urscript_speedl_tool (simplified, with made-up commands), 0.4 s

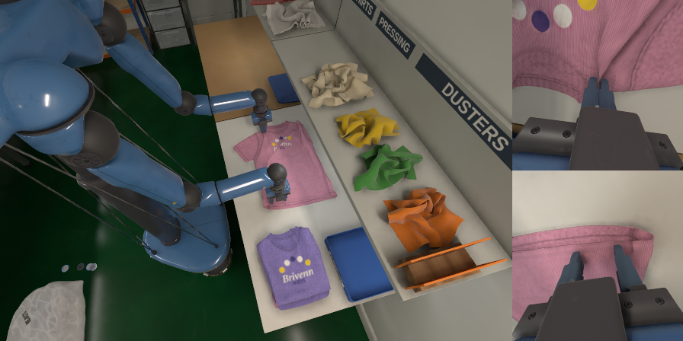R 64 983 443, 7 100 2, -98 7 -19, 47. L 7 987 835, 8 100 1, -97 8 -23, 4. Base. Camera 1002, -3 86 51, 100 3 0

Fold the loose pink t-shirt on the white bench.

right: speedl(in_tool([0.003, -0.002, 0.004, 0.00, 0.00, 0.00]), a=5)
right: rq_move(128)
left: speedl(in_tool([0.000, 0.000, 0.000, 0.00, 0.00, 0.00]), a=5)
left: rq_move(241)
set_base([0.000, 0.000, 0.000])
